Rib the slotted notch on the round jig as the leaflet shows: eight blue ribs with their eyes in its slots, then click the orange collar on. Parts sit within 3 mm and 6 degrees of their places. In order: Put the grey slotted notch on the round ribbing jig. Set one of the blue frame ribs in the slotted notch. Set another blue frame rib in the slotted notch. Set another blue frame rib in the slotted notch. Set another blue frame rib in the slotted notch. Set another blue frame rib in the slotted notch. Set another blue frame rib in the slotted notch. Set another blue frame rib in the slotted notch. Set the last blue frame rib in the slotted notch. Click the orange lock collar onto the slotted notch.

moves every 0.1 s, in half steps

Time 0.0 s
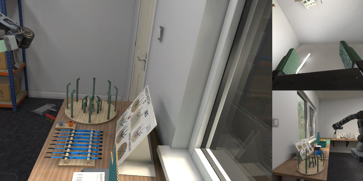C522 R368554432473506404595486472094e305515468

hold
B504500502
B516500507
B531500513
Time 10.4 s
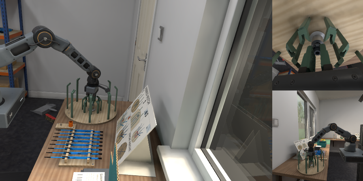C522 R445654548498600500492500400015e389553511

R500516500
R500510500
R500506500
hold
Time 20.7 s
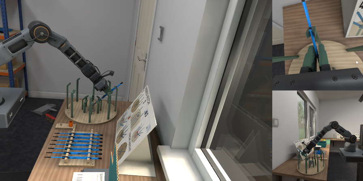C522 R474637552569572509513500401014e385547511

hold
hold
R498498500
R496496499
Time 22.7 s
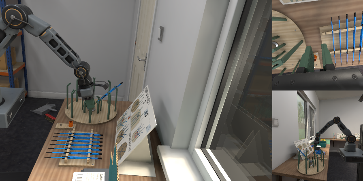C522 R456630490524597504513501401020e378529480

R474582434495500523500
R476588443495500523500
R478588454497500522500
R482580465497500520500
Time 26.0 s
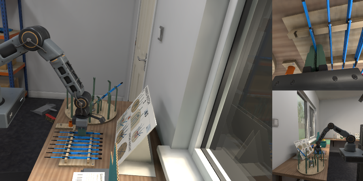C522 R449663475499600500514500401002e396547474

R507434522502488492500
R511420531503484488500
R513410542503482486500
R514412553503482486500
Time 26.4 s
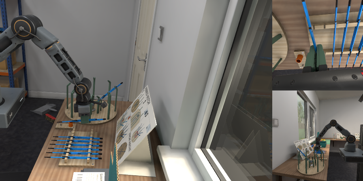C522 R451646481507600502525500403002e387536477

R517418559503484486500
R516420565505484487500
R517424570508482485500
R517428576508482485500
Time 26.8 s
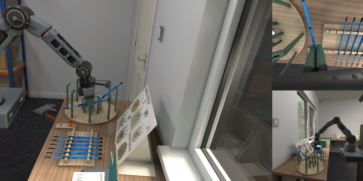C522 R454629495517598507537500407002e378529481

R517436584508482483500
R516444588508482483500
R516454592510482484500
R516460598510480482500
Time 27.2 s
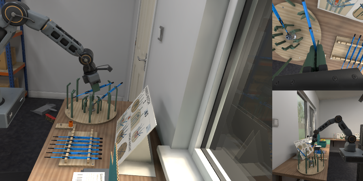C522 R458616515528595516550500413002e373526486

R514472600512480482500
R513482602514482483500
R512496606514482483500
R510508607514480483500
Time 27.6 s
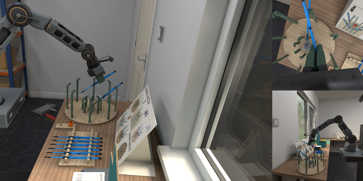C522 R461612537537588529562500422002e374528493

R509520603514480485500
R508530598514482485500
R506542596516482483500
R505550585516482485500
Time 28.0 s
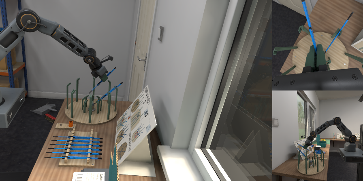C522 R462617557541581542572500430002e379535501

R505554567515484487500
R503550548512488491500
R502538525508492494500
R502522511
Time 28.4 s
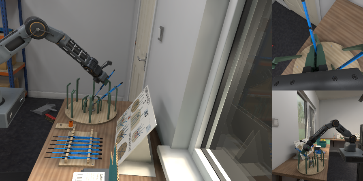C522 R463628571542572555579501439002e384542507

hold
hold
hold
R500506502
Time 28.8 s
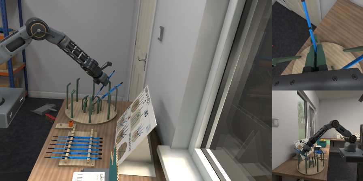C522 R463629571542572555579501439002e384543507

R499510504
R499516504500498498500
R501520504
R503520503
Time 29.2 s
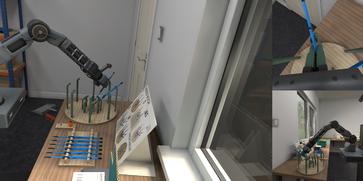C522 R463633572542572556580500440002e385545508

R501518502
R500514500
R500512500
R499508498
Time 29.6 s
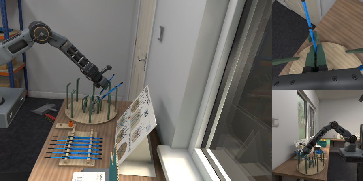C522 R463636573542571556580500440002e386547509

R495506495
R495506495
R495506495
R497504495500500502500
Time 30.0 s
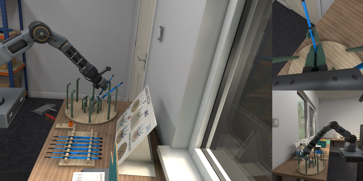C522 R462637571542571556580500440002e386547509

hold
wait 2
R500500500500500500518
hold
hold
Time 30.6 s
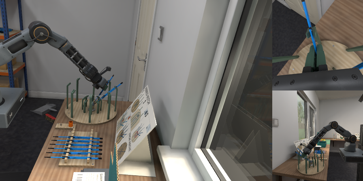C522 R462637571542572556580501440006e386547509

hold
hold
hold
hold
R499496498
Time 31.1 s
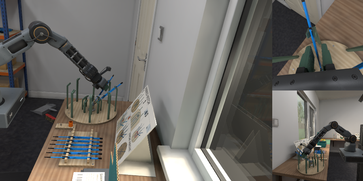C522 R462637571542572556580501440020e386547509

R497492495
R491482486500502500500
R486472472498504501500
R482458455493510504500
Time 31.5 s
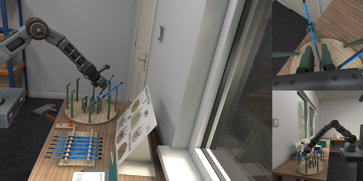C522 R460632567542573554578500438020e384543506

R479450440489514510500
R482448428487516513500
R484452420485518513500
R486458412484520515500
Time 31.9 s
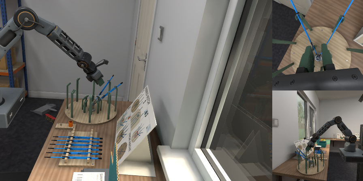C522 R456621551542581541570500429020e376531499

R485462404484520517500
R487472396483520519500
R488482394485520521500
R488492392484520523500
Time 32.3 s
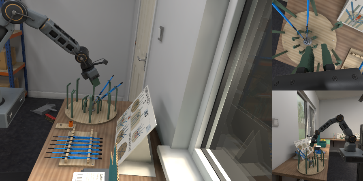C522 R453616529534591526559501419020e370525490

R489502391484520523500
R490516395485520521500
R490526395487520522500
R491536397486520524500
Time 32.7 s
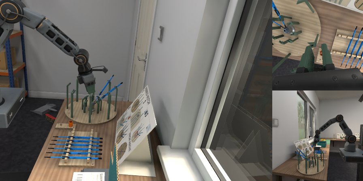C522 R451619506522597512546501411020e370524484

R493544400486520524500
R495554408489520522500
R496562413491518522500
R496568419493518523500
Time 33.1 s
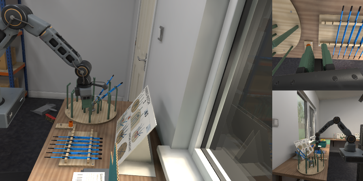C522 R449631486505600503533501405020e378529479

R497572423493518521500
R497576432493516521500
R496580437493516521500
R497578450494516519500
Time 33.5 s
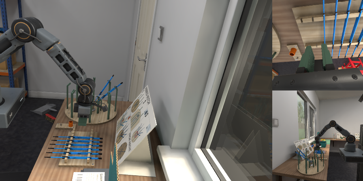C522 R449646473491600499522501402020e390539474

R498570465496514518500
R499550477497510512500
R499528487499506506500
R499510496
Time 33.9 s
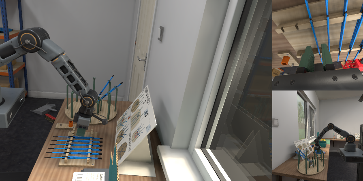C522 R448658467481598498513500401020e397549471

R500504500500500502500
R500500500
hold
hold
R500506500
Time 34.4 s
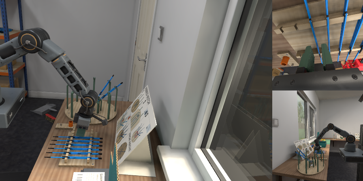C522 R448658467480598497514500401020e398549471

R500516500
R500526500
R500532500
R500528500
